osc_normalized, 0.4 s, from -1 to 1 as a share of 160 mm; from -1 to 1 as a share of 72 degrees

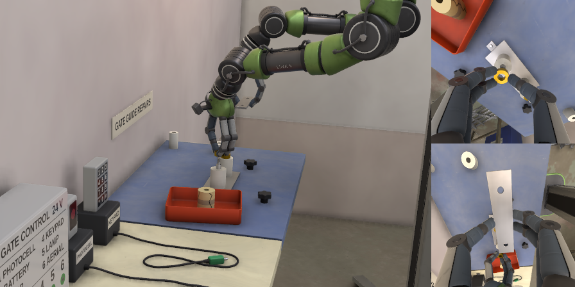R 435 -150 197, -3 0 -100, -100 0 3, 25, tips 0 -20 144, 12 21 146, -12 21 145. L 465 57 111, -3 3 -100, 69 -72 -4, 17, tips 0 16 145, 12 -18 146, -12 -17 146. Base. Camera 161 1812 633, 17 -95 -27, -98 -19 4

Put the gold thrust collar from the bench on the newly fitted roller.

[0.000, 0.000, 0.000, 0.000, 0.000, 0.000, 0.84, 0.000, 0.000, 0.000, 0.000, 0.000, 0.000, 0.000, 0.000, 0.000, 0.001, -0.003, -0.048, 0.003, -0.006, 0.000, 0.97, 0.000, 0.000, 0.000, 0.000, 0.000, 0.000, 0.000, 0.000, 0.000, 0.000, 0.000, 0.000]
